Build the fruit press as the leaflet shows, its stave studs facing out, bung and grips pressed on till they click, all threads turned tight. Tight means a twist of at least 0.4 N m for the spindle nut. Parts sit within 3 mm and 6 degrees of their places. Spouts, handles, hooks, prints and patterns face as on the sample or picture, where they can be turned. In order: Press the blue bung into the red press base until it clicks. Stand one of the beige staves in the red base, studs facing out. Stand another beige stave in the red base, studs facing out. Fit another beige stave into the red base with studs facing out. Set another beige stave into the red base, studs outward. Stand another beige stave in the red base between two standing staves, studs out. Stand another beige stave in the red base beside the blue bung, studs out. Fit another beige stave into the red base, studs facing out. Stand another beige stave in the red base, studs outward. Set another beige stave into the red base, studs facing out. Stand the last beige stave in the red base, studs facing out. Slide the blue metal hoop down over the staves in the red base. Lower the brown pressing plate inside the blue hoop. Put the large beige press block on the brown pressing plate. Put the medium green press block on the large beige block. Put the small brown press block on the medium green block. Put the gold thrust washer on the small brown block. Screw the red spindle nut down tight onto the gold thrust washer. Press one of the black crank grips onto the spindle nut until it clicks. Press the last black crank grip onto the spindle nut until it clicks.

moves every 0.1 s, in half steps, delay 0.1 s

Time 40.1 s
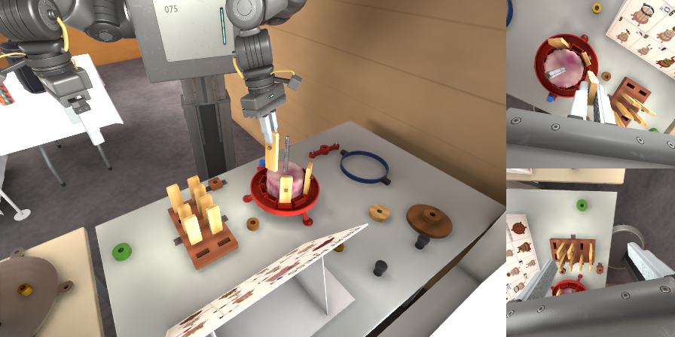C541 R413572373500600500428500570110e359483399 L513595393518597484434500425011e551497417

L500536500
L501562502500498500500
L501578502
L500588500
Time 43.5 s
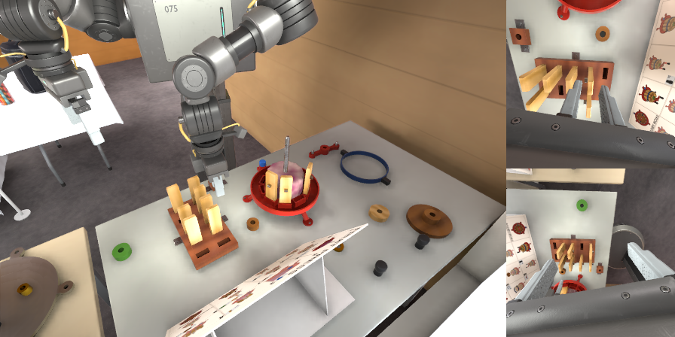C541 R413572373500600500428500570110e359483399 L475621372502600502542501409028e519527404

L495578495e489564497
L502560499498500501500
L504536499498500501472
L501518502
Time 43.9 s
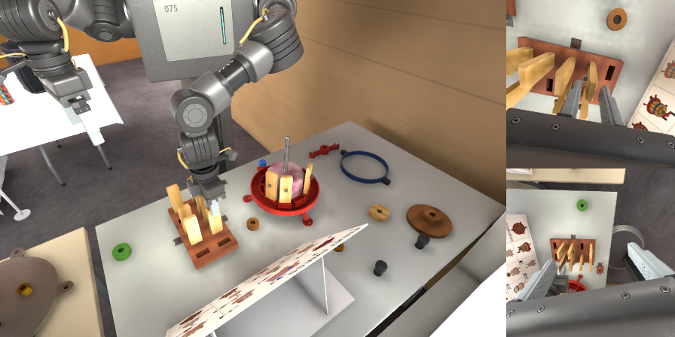C541 R413573373500600500428500570110e359483399 L471636369500600500552500414028e514540404

hold
hold
L502500499
hold
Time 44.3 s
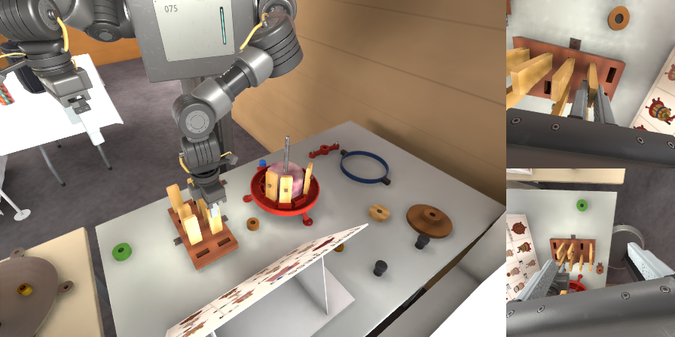C541 R413572373500600500428500570110e359483399 L471639370500600500552500414011e515542404

hold
hold
hold
L500480500
L502456501499502498500
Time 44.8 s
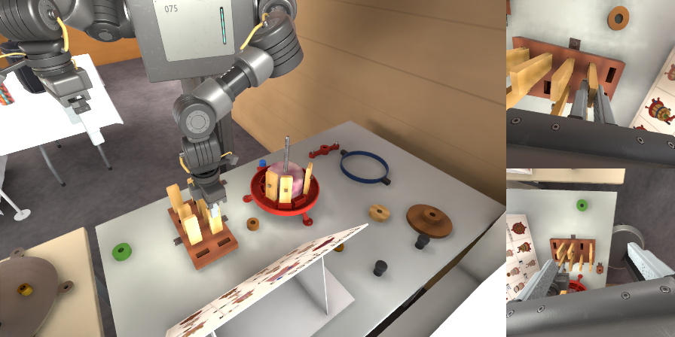C541 R413572373500600500428500570110e359483399 L471639369499600500552500414011e515542404

L511418501500506500500
L522390504500514500500
L550380507502530499500
L578388512502548499500e578404514
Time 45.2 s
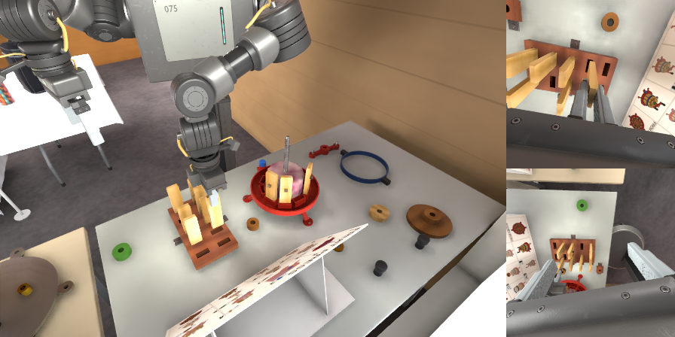C541 R412573373500600500428500570110e359483399 L473627369500600499549500413011e519532404

L605404519502564499500e602406524
L620422529502576499500e611414534
L625438540502584499500e618426544
L626452550502588499500e618438553
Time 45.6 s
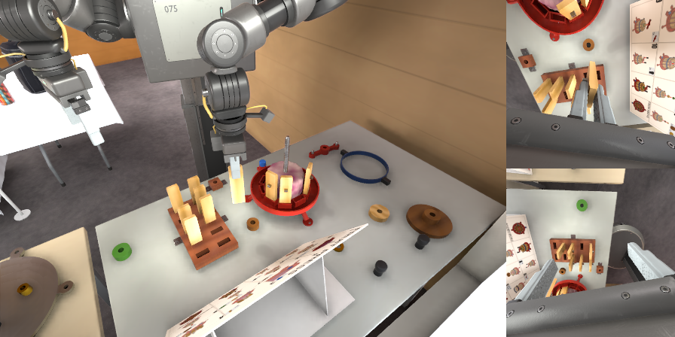C541 R413573373500600500428500570110e359483399 L492604373500600500508500400011e538513408

L625460563502592499500e618446561
L622470574502594499500e614454568
L616480584502594499500e610464576
L608488593502592499500e605474581
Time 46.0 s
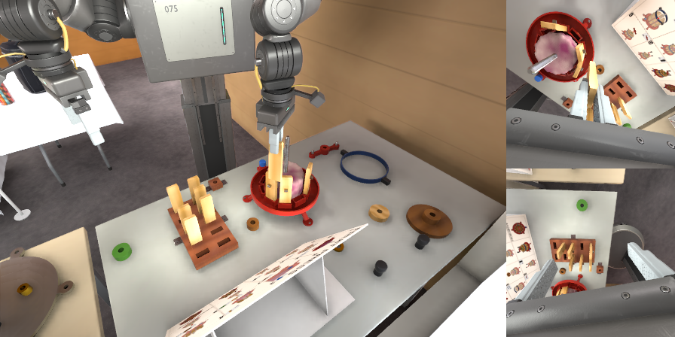C541 R413572373500600500428500570110e359483399 L517596385500600500448500415011e562502420

L597494598500588500500e597484583
L584500595500580500500e584492579
L559506573502558499500
L536510548502536499500
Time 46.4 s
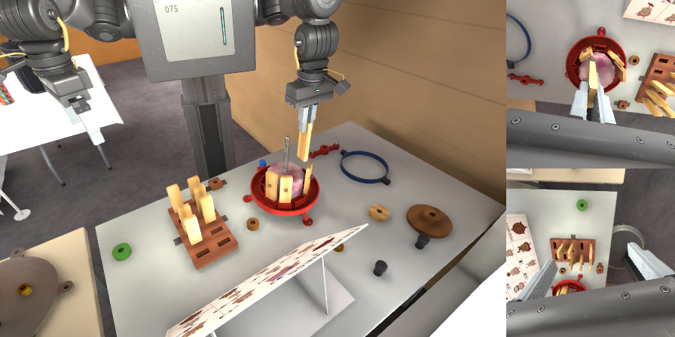C541 R413572373500600500428500570110e359483399 L535594402500600499411499455011e582498437

L517508522501518498500
hold
hold
hold
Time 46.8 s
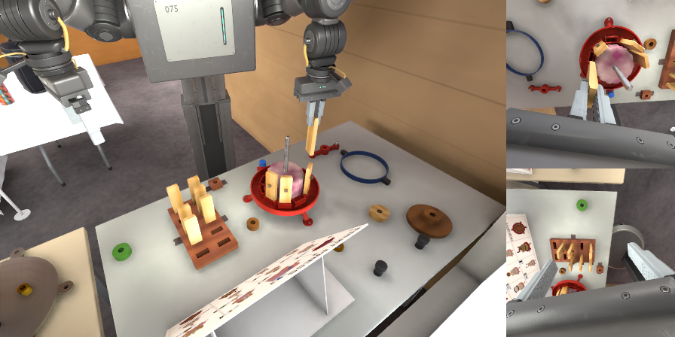C541 R413572373500600500428500570110e359483399 L542596411501600500403501477011e587499442

hold
L500516500
L500536500
L500562500501500502500
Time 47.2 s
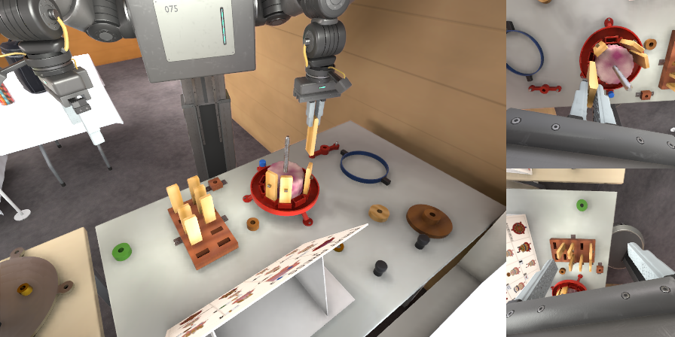C541 R413572373500600500428500570110e359483399 L542596411501600500403501477011e587499441

L499578498
L500590500
L501588502
L501576502e505570482
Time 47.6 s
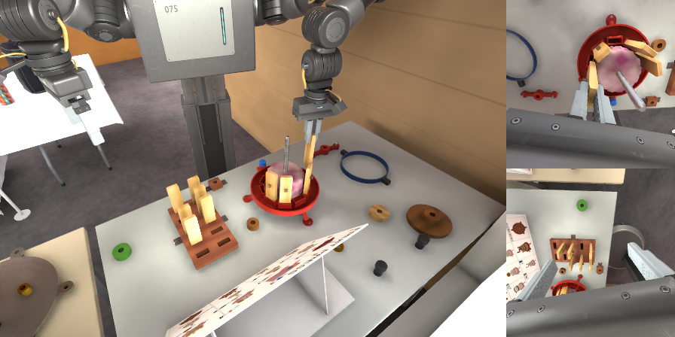C541 R413572373500600500428500570110e359483399 L542611410500600501403500477011e588510436

L501562502e503562487
L500548500
L500538500
L500530500
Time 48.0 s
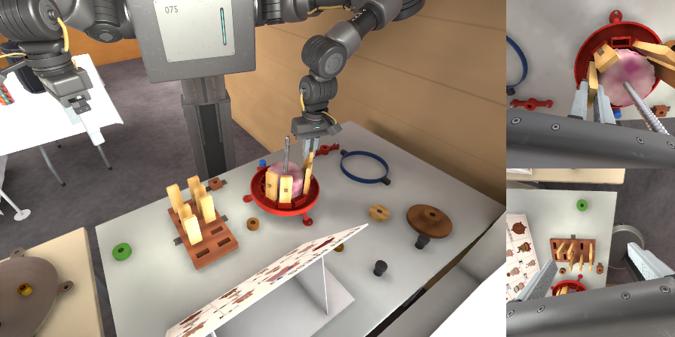C541 R413573373500600500428500570110e359484399 L542625411500600501403500477011e588522433

L500526500
L500516500
hold
hold
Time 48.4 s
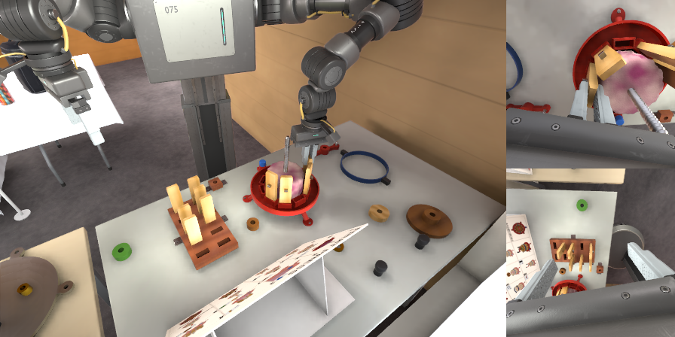C541 R413572373500600500428500570110e359483399 L542630410500600501403500477011e588526432

L500502500500500500514
hold
hold
hold
hold
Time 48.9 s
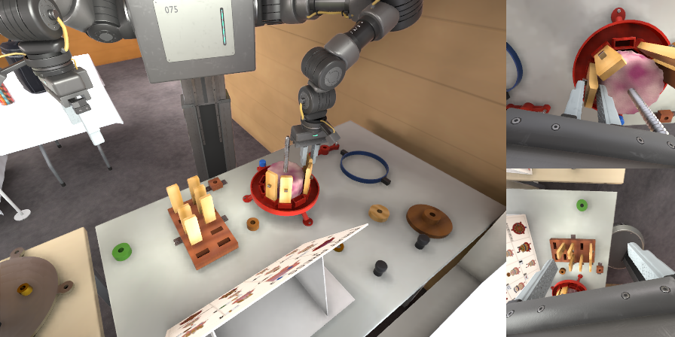C541 R413573373500600500428500570110e359484399 L542630410500600501403500477025e588527432

hold
L500488500
L500472500
L498442499500500500503
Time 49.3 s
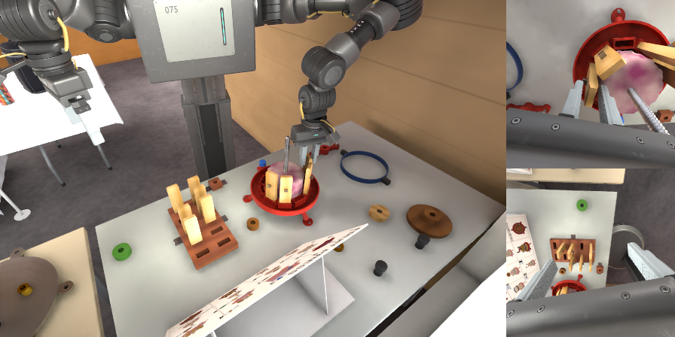C541 R413572373500600500428500570110e359483399 L542629410500600500403500477025e588526432

L495410497500502500500
L485396481498508499500
L463404456496520499500e464424489
L437426428494534500500
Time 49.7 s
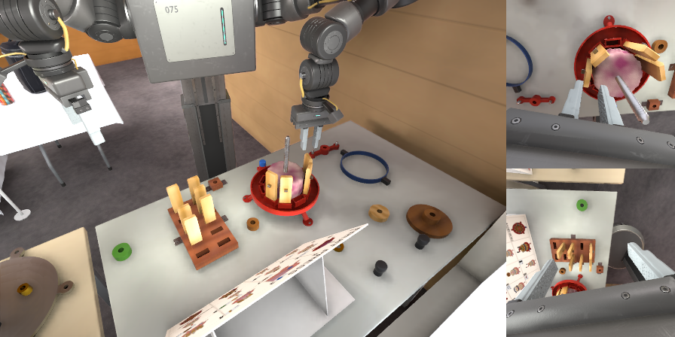C541 R413572373500600500428500570110e359483399 L540612408500600499402500480025e588515435

L419452408493542498500
L403478404492548500500
L396494408490550501500
L389504414488552503500e403504442
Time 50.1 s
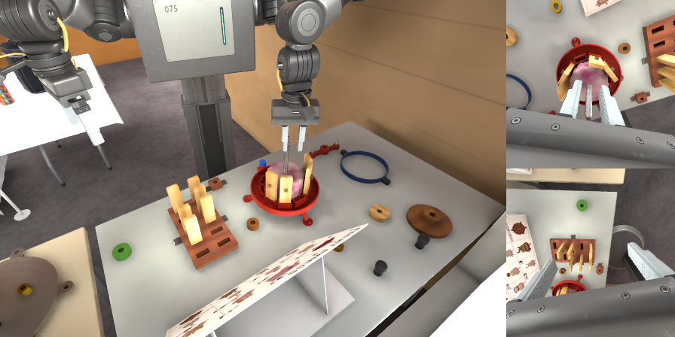C541 R412573372500600500428500570110e359483399 L523603390499600494401500511028e573507425

L387514421488552503500
L382522427489552505500
L378530434491552505500
L376534441491550505500
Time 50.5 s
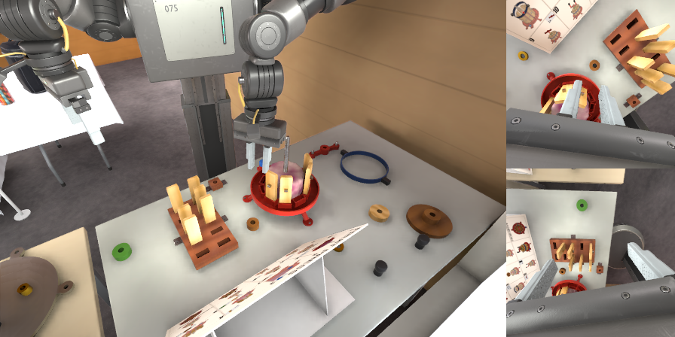C541 R413572373500600500428500570110e359483399 L500606374494599488411500545028e553509414

L374540450491550507500
L372548458491548507500e398542474
L375554466492546508500
L385562475492542508500
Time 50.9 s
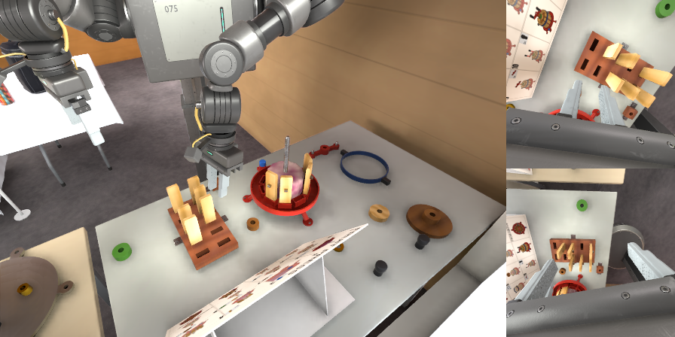C541 R413573373500600500428500570110e359483399 L474614364486598487432500573028e532517406

L408570482493534506500
L440576492497522503500
L472580497e471572493
L496570499499502502500e496566499
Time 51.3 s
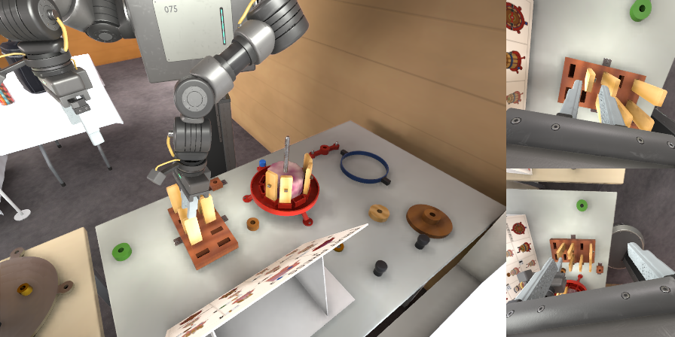C541 R412573373500600500428500570110e359483399 L457628361480597488449500586028e516529404

L504556499e502554499
L504534499498500501472e500530500
L501518502e498516499
L500506500e500504500
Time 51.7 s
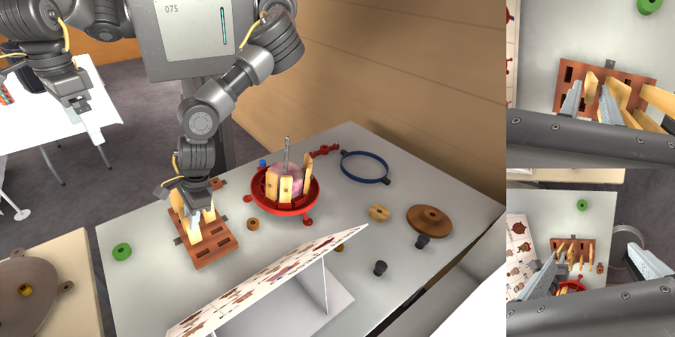C541 R413573373500600500428500570110e359483399 L458638361479597488449500586027e514540404

hold
hold
hold
hold
hold
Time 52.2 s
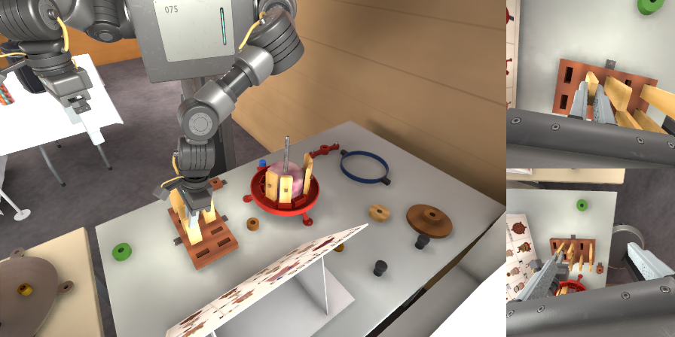C541 R413572373500600500428500570110e359483399 L457639361479597488449500586011e514540404

hold
L500484500
L502462501500498500500
L505424505500492500500
L511396511500482500500
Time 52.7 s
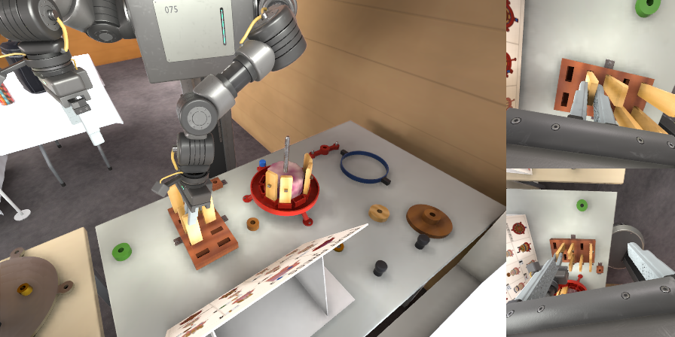C541 R413573373500600500428500570110e359483399 L458634361479597487448500585011e515538404

L528386526500460500500
L547392541502436499500
L562410551502418499500e561436512
L571428553500408500500e551446513
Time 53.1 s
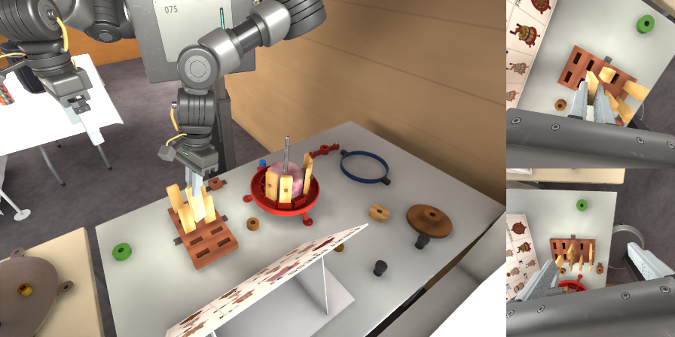C541 R412572373500600500428500570110e359483399 L463614366483597482428500569011e525523405

L576446550500404500500e543458513
L575458548502404499500e529454515
L579466545502402499500e514438519
L580470542502402499500e506428523
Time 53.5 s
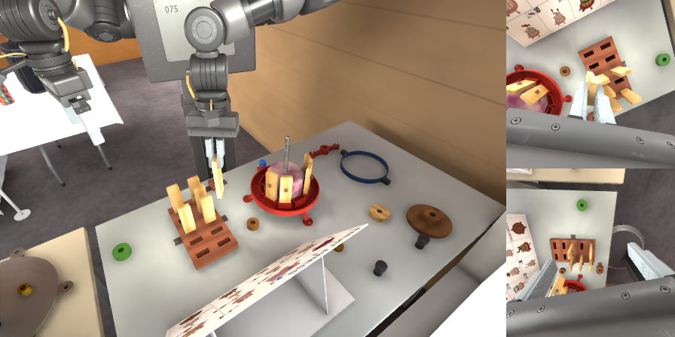C541 R413573373500600500428500570110e359483399 L479601377499597476400499503011e534513408

L583476539500400500500e505430526
L585480537502402499500e510448522
L588484532502402499500e515454523
L587486528502402499500e526472518
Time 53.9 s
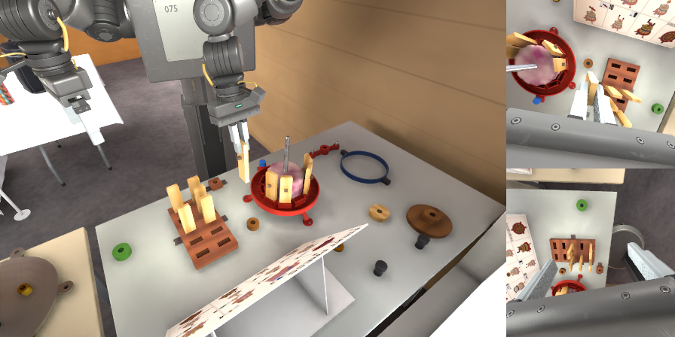C541 R413572373500600500428500570110e359483399 L494597384513597479416499446011e536500412

L587490524502402499500e533482516
L586492520502402499500e536482517
L587494515500404500500e544490517
L587496514500404500500e554504514
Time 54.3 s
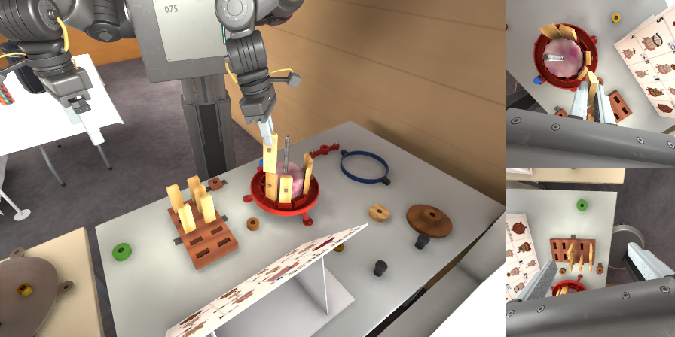C541 R413572373500600500428500570110e359483399 L511594389523597493469500405011e543495416

L586500510500406500500
L582504504500412500500e554512514
L562508500500432500500e532502512
L541508499499456498500e517500508
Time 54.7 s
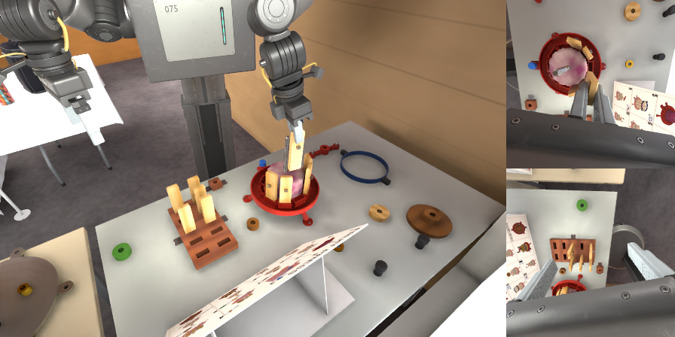C541 R413572373500600500428500570110e359483399 L530595391522597509540500408011e555496419

L518504499499480498500
L504502501
L500500500500500500500
hold
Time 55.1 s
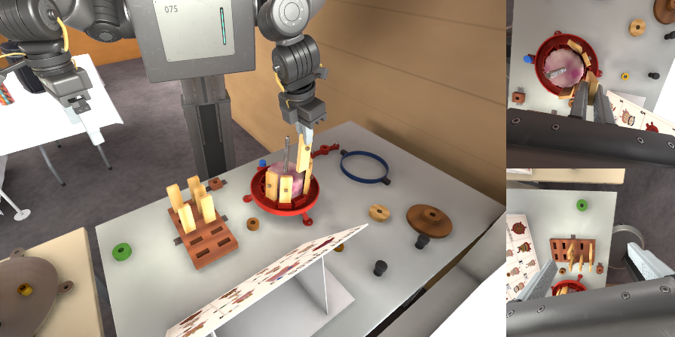C541 R412572373500600500428500570110e359483399 L534596391521597512552500415011e557497420

hold
L500516500
L500536500
L500560500
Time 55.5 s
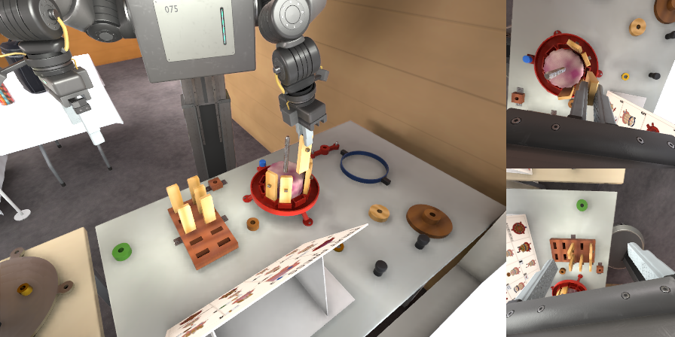C541 R413572373500600500428500570110e359483399 L534598391521597512552500415011e557497420

L500578500
L500590500
L500588500e494560477
L500576500
